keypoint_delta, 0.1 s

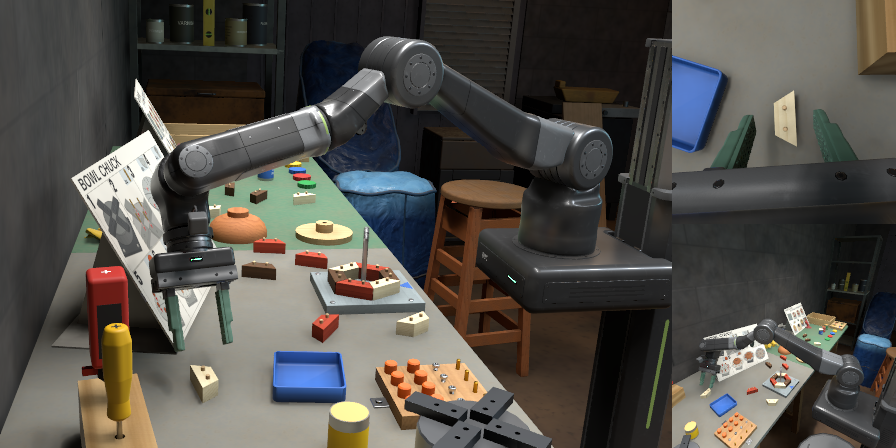R -158 454 955, 22 87 -45, -90 0 -44, 56. Base. Camera 527, 1 28 96, 100 -5 0

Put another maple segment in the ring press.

R505535494491501494504500504 B500500500
